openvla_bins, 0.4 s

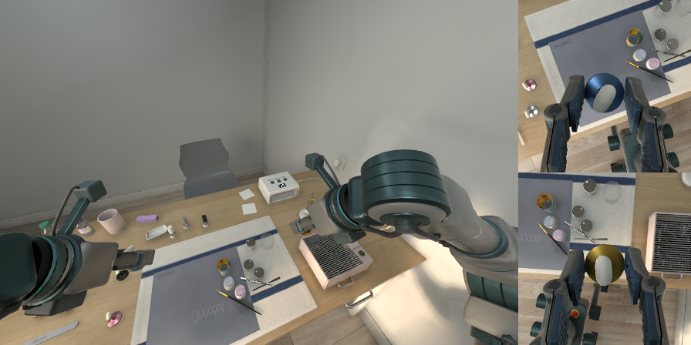R 101 111 377, -23 43 87, 90 -25 36, 36. L -229 154 315, 2 37 93, 100 1 -3, 36. Base. Head -12 36. Camera 1449, 0 -81 -59

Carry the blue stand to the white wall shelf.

128 128 128 128 128 128 0 128 128 128 128 128 128 1 125 125 76 128 128
